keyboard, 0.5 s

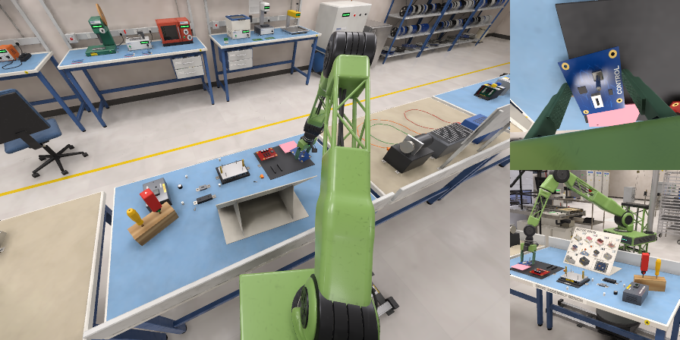R 302 837 904, -6 99 13, -82 3 -57, 87. Base. Camera 852, 0 74 68, 100 0 0

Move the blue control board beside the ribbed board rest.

> a5 r24 s4 q2 x10
